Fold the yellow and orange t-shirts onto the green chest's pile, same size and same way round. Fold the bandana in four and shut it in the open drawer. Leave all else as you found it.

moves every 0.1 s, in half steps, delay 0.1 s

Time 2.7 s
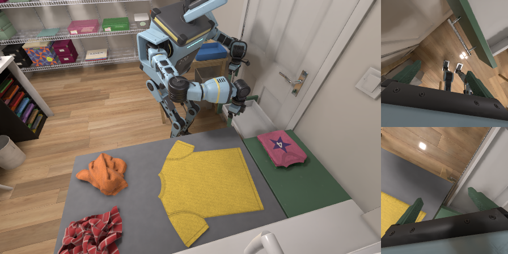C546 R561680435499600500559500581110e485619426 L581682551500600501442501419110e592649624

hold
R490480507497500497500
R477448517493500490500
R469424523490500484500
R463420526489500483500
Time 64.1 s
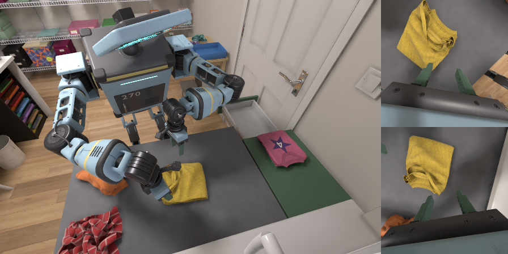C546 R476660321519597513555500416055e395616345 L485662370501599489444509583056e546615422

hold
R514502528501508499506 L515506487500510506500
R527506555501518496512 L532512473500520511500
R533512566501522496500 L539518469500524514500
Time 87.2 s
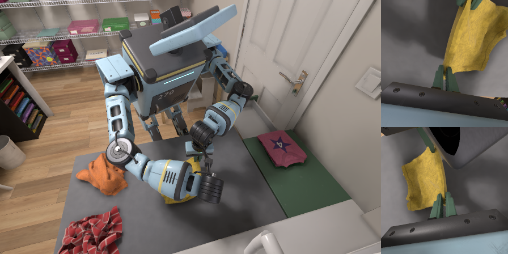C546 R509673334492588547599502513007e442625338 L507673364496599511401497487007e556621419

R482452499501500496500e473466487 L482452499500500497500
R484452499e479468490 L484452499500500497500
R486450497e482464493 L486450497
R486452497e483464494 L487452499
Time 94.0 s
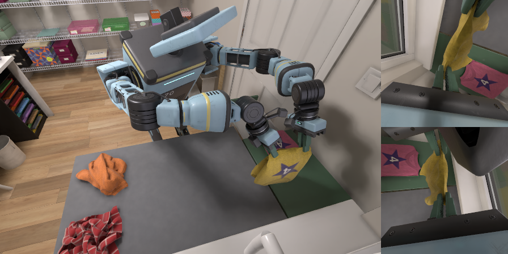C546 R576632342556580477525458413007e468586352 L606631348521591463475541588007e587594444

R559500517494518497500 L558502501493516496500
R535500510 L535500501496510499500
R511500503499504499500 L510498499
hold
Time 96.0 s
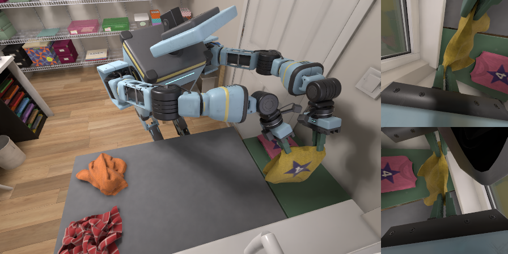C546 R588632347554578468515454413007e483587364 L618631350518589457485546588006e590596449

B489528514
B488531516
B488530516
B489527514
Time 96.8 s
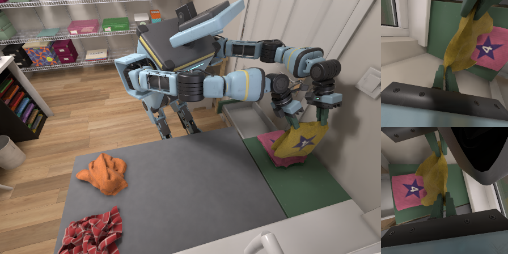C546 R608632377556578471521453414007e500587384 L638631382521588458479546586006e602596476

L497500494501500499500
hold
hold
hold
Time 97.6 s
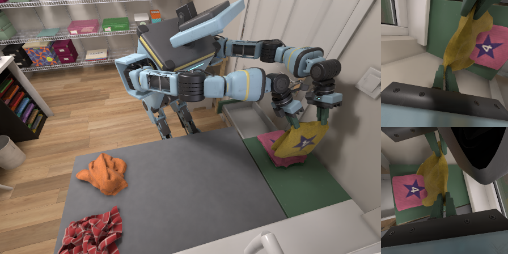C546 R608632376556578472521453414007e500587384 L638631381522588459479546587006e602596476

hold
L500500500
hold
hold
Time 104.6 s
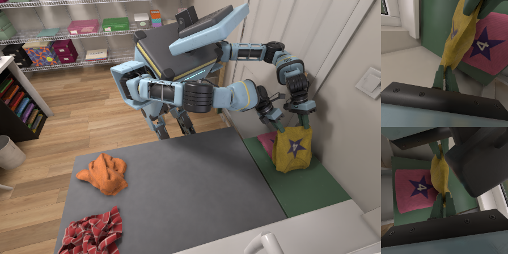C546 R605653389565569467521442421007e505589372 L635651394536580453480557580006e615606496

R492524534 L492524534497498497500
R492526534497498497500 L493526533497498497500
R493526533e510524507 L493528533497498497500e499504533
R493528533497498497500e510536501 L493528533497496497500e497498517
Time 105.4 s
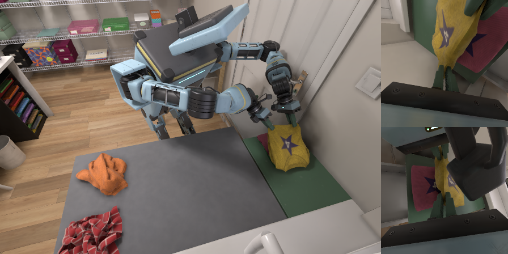C546 R602664403568565466521439424007e509598375 L632662408542576451479561577006e615611510

R493532527497498497500e509540508 L493532527497498497500
R494534525497500497500e504550504 L493534527497498497500
R496532524497500497500e506546508 L494532525497498497500
R496532524496500499500e506542514 L496532524496498499500
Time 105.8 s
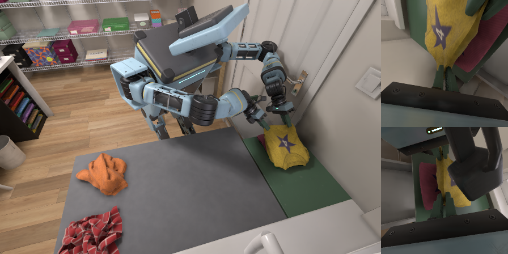C546 R600671409570563465520437425007e511608376 L630669414545574450479563575006e614614516

R496534521496500499500e503548511 L496536524496498499500
R496536518496500499500e500552511 L494536520496500499500
R496540516494500497500e501546516 L496540518496500499500
R497538514494500497500e502546518 L497538514493500499500
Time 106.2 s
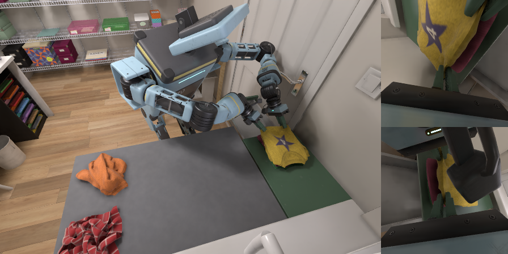C546 R599679413571560463519433428007e512620380 L629677419546572448480566572006e612617521

R497540511494500500500e497548514 L497538511494500500500
R499524504e499530507 L499522504
R500508500499500499500e499510501
Re499502499 L500502500
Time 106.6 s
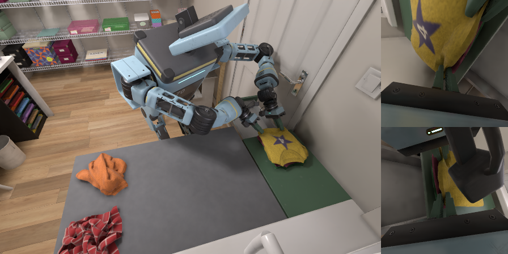C546 R599685415571559462519432430007e511626382 L629683420547570446480568571006e611620522

hold
L500502500500500500500
hold
R500500500500500500513 L500500500500500500514
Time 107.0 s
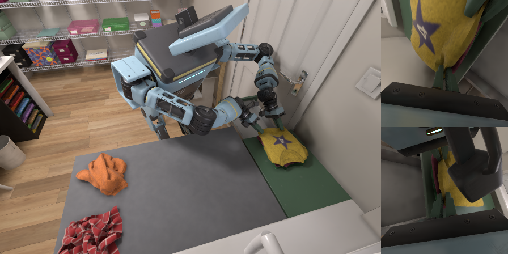C546 R599685415571559461519431430007e511627382 L629683420547570446480568571006e611620522

R497494497 L500494500
R496488496500500500505 L500488497500500500509
R492484497 L496482499
R489484503 L492480503
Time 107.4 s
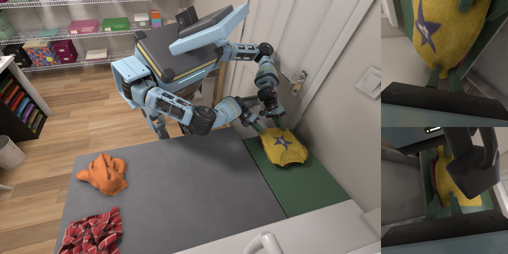C546 R598683414571559461519431430022e511626381 L629681420547570446480568571022e611619523

R486484506 L492482509
R486486509 L492484511
R486486509 L490486510
R487486507 L492484511
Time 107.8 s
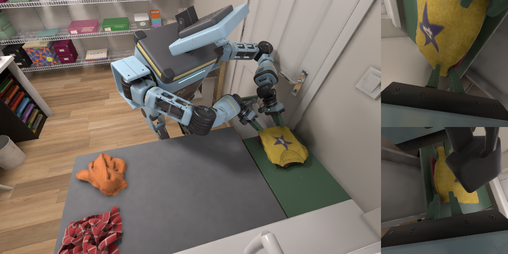C546 R595680416571559462519431430022e511624379 L627677422547570446480568571022e611618525

R493484504503500503500 L494482509503500500500
R496482504507500504500 L499482507507500501500
R501480504510500501500 L500482506511500503500
R503482506511500503500 L500484506511500503500
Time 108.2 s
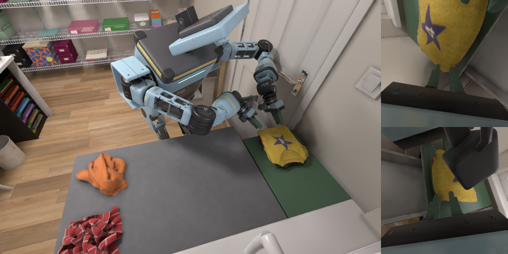C546 R594676417570561463520434428022e510622378 L626673424546572448479565573022e611616526

R503480508511500503500 L499482504511500503500
R503482508511500503500 L500484506511500503500
R506482508511500503500 L501484504511500503500
R507482507511500503500 L501486504511500503500
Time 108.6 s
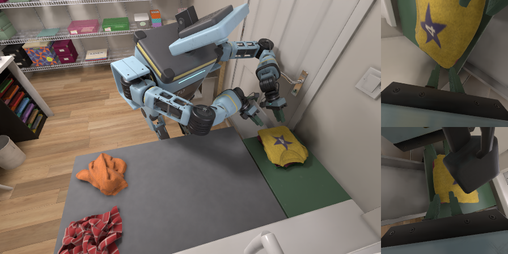C546 R595672419569566470521442422022e510621376 L626669425544578456478558579022e611614525

R507482507510500501500 L501486504510500501500
R506482508508498503500 L501488504508500503500
R504488507
R501496501503500500500
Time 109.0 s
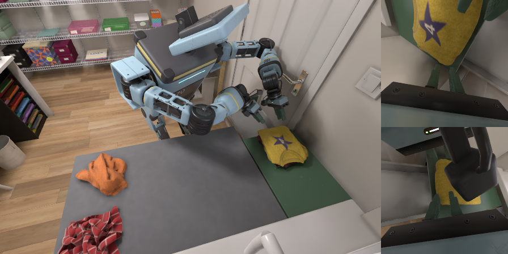C546 R596668420568569474523447418022e510619376 L626667426543581460477553582022e612612523

L500500500
hold
hold
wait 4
R496500473503502503508 L513500479506500497506
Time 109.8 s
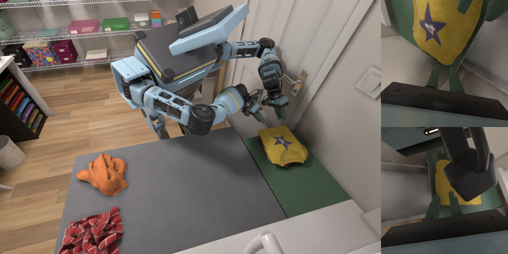C546 R596668420568569474522448418022e510620376 L626667426543581460477553582022e612612523

R494500446506504506515 L525502455510498493511e514496438
R494500432507504507500 L531502443511498491500e514492424
R493502434509504506508 L532500445511498491505
R493502436509504506500 L534500449511498491500
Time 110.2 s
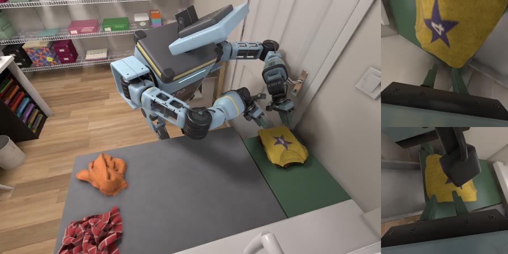C546 R595668409564573476522452415044e506619370 L631667417547582466478548585038e614611513

R493500436509504506508 L534500449511496491505
R493502434507506507500 L537500449513496490500
R494504435509506508505 L538500450514498491503
R493506439514504511500 L541504453518498493500
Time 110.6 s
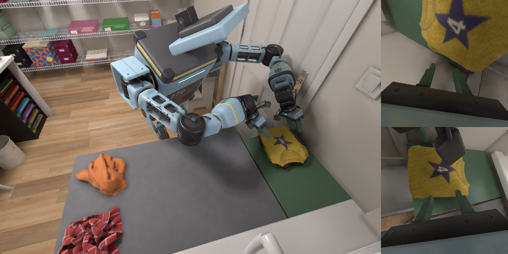C546 R593669394559578478521459411058e498619361 L640667405553581476479540589046e615611494

R491510441518504513503 L542508455520498494500
R491516443521504515500 L539514457521498496500
R493520445523502517504 L541522462523498497503
R493526453524502518500 L539530466524498498500
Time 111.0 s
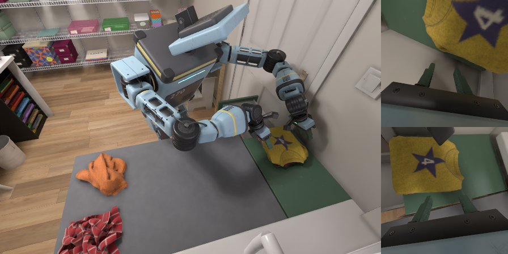C546 R591671383551585488522474406065e494619357 L648670396555583488479527594049e613612481

R493532462523502520500 L534534472524498498500
R497542475518502521500 L521544482520500500500e470516437
R500552486514502520500 L514554491513500499500
R500560497509502517500 L510560499507500499500
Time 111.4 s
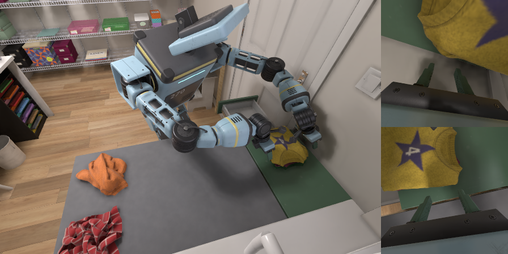C546 R590679376537593501523492403065e494623357 L654678391555583502478512597049e606615464

R499560499504502516500 L504562499
R499538499 L501536499
L499512499500500500500
R500500500
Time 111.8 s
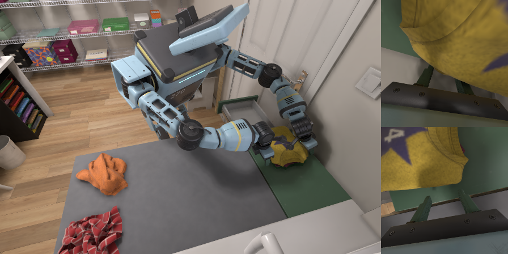C546 R590689375529595504523497403065e498627362 L655688391555583504478510597049e603621460

R500500500 L499500501
hold
R506500506500500494500 L497502503500500503500
R509500511503500489500 L490500504499500507500
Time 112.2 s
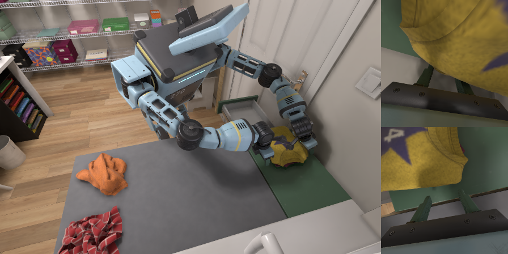C546 R591689376531595504522496403065e498627362 L654688391555584504478510597049e603621460

R511502514504500484500 L489498506497500508500
R513500513504498484500 L490498504497500508500
R513498513503498489500 L489500503497500508500
R514498508503500492500 L489500503499500507500
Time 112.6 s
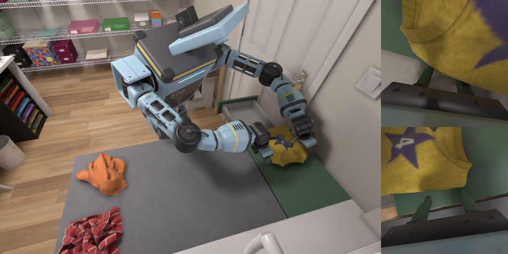C546 R593689378540592506523497403065e496629361 L652688392550586503477510597049e604620462

R514500508501500493500 L489500500499500507500
R514502506501500493500 L487500499499500507500
R516502504 L489502497499502507500
R517500503501500496500 L489502497499502507500
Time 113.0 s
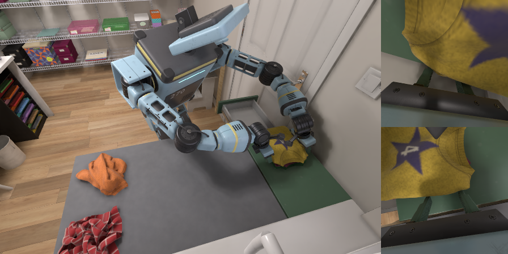C546 R596689380544589507523497403065e496631362 L650688392546589502477510597049e605620463

R518498501500500494500 L490500496500500506500
R514500500501500496500 L489500494500500506500
R511500500 L489502494
R510500501500500497500
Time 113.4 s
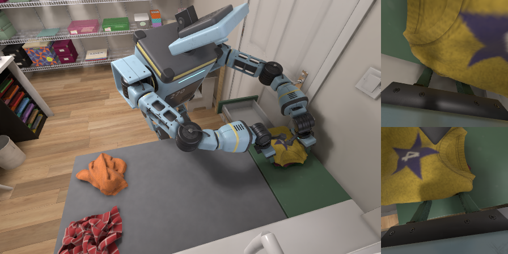C546 R598689380546588508522497403065e497631363 L649687392543590501477510597049e605620463

hold
hold
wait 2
R504496501 L491504494499502501500
R489486500499498496500 L499496496500502494500
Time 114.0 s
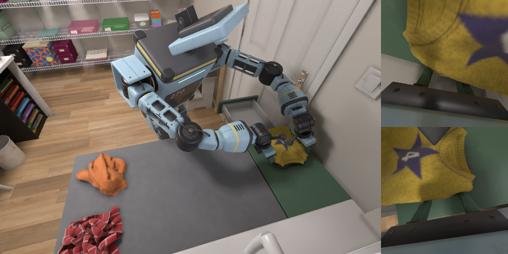C546 R599689380546588508522497403065e497631363 L648687392543590501477510597049e605620463

R473474499 L503486497499502487500
R469462497497500497500 L503468503497500486500
R473454502494500497500e477470469 L499458507494500492500e514472523
R479450504494500497500 L493454510491500494500
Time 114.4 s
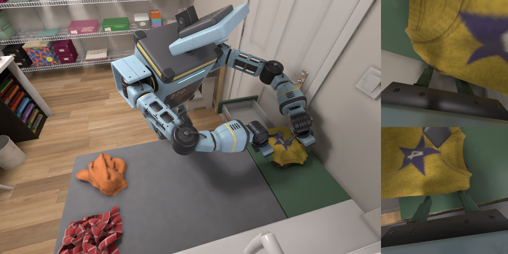C546 R594684379548587507523495403065e493629358 L649684391549587500478513597049e606619465

R480450506496500499500 L489454511491498494500
R479450510494500500500 L483454511492500497500
R477452514492500500500 L482454513490500499500
R476456519490500499500 L477460520487500501500
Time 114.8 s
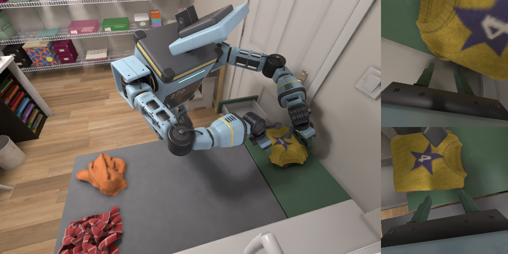C546 R589672381549587502523490403065e489621353 L646673394553585493479520596049e610612474

R475462520490500501500 L475462523486502503500
R473464521490500501500 L470464527484502504500
R476466524492500500500 L470468530484502504500
R476472524492502500500 L469472531486502503500
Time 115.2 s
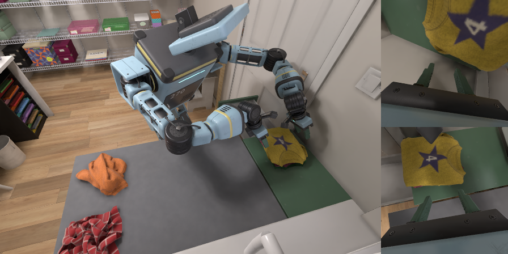C546 R584664386550587496523482404065e488616351 L640665399551584484479531593049e614609486

R478474526492502500500 L468474533487502504500e509486557
R478478528492500500500e504476501 L466478534487502504500
R478480528493500501500 L466480537489502503500
R479482530493500501500 L466480534489502503500
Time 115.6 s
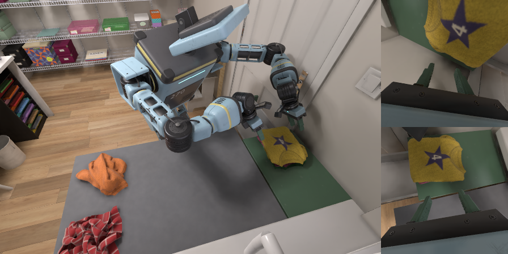C546 R579659390550586491522477405065e489612351 L634660405549583475480538590049e615607495

R479488530493500501500 L465486536490502504500
R482486530492500500500 L465486538489502503500
R483490528 L468488536490502501500
R490494518497500500500 L479492521494500503500
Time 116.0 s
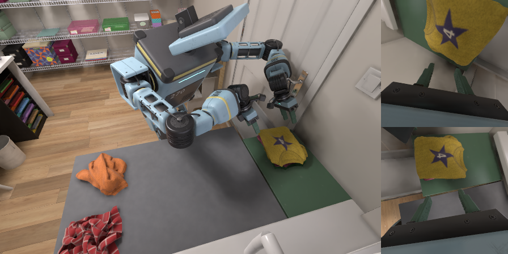C546 R575656397549586486522472407065e491609352 L626656413548582467481546587049e615607506

R497498506 L493498507499500501500
hold
hold
hold
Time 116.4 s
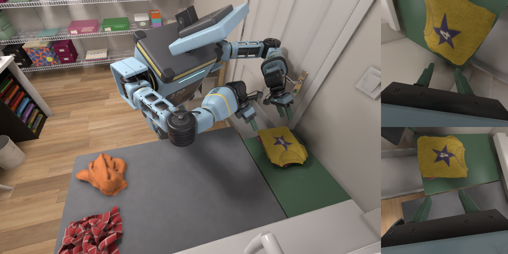C546 R574655399549586484522470407065e492608353 L623655416547581465481548586049e615607510

hold
L504502473503500503496
L510506448506500503491
L512510436508500503500
L511512438508500503495
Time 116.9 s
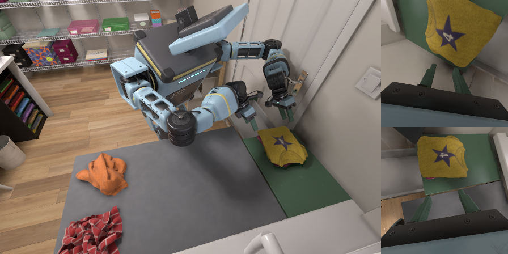C546 R574655399549586484522471407065e492608353 L625656409546583467480545587040e615607500

R499500501 L511514441508502503500
L510520442508502503495e493500434
L511524443507500504500e490500434
L510528445507500504494
